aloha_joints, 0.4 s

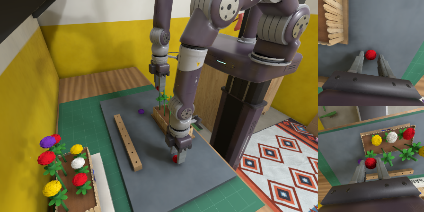R joints -20 24 34 112 0 9 20, 342 -87 200, 0 0 -100, 1 100 0, 32. L joints -1 49 47 77 -2 8 2, 399 185 52, -1 0 -100, 2 100 0, 41. Torso joints 886. Base. Camera 643 526 564, -36 -74 -57, -90 44 0
[-0.015, 0.848, 0.826, 1.346, -0.035, 0.134, 0.029, 0.44, -0.347, 0.419, 0.600, 1.959, 0.000, 0.157, 0.354, 0.34, 0.886, 0.000, 0.000, 0.000]

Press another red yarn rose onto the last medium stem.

[-0.009, 0.909, 0.824, 1.308, 0.017, 0.104, -0.034, 0.44, -0.345, 0.475, 0.626, 1.924, 0.004, 0.109, 0.349, 0.01, 0.886, 0.000, 0.000, 0.000]
